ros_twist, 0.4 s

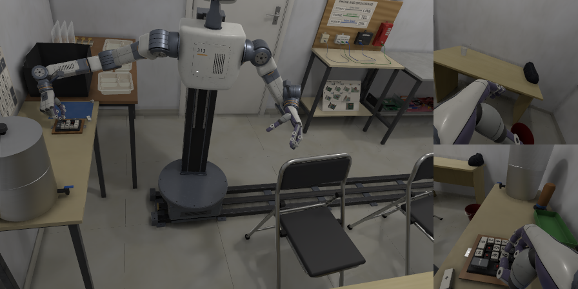R 134 -676 46, 4 49 -87, 100 -6 2, 4, tips 18 33 106, 18 59 108, 6 45 63, -10 43 56, -22 42 51. L 495 262 275, 52 -65 -56, -81 -58 -7, 96, tips 15 12 123, 21 -106 124, 4 -106 125, -13 -107 122, -28 -104 102. Base. Camera 1414 -154 955, -77 15 -62, 8 99 13

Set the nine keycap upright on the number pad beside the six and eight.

right_twist: {linear: {x: 0.011, y: 0.007, z: -0.019}, angular: {x: 0.00, y: 0.01, z: 0.34}}
right_gripper: {position: 0.000}
right_thumb: {thumb_x: 0.000, thumb_y: 0.000, thumb_z: 0.000}
right_index: {index_x: 0.000, index_y: 0.000, index_z: 0.000}
right_middle: {middle_x: 0.000, middle_y: 0.000, middle_z: 0.000}
right_ring: {ring_x: 0.000, ring_y: 0.000, ring_z: 0.000}
right_little: {little_x: 0.000, little_y: 0.000, little_z: 0.000}
left_twist: {linear: {x: 0.000, y: 0.000, z: 0.000}, angular: {x: 0.00, y: 0.00, z: 0.00}}
left_gripper: {position: 0.096}
left_thumb: {thumb_x: 0.000, thumb_y: 0.000, thumb_z: 0.000}
left_index: {index_x: 0.000, index_y: 0.000, index_z: 0.000}
left_middle: {middle_x: 0.000, middle_y: 0.000, middle_z: 0.000}
left_ring: {ring_x: 0.000, ring_y: 0.000, ring_z: 0.000}
left_little: {little_x: 0.000, little_y: 0.000, little_z: 0.000}
cmd_vel: {linear: {x: 0.000, y: 0.000}, angular: {z: 0.000}}
